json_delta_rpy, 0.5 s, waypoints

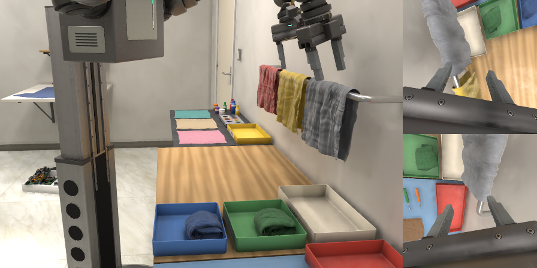R 696 -128 461, 32 9 -94, 67 68 30, 65. L 611 53 466, 23 -16 -96, -96 11 -24, 66. Base. Camera 630 -1025 537, -27 92 -28, 96 28 1

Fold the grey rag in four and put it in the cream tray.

{"right": {"position": {"x": 26.1, "y": 30.3, "z": 14.7}, "rotation": {"roll": 5.6, "pitch": 7.0, "yaw": -18.9}}, "left": {"position": {"x": 37.6, "y": 18.0, "z": 8.8}, "rotation": {"roll": -0.9, "pitch": -1.9, "yaw": 29.8}}, "base": {"forward": -0.1, "left": 0.0, "turn_left": 0.0}}
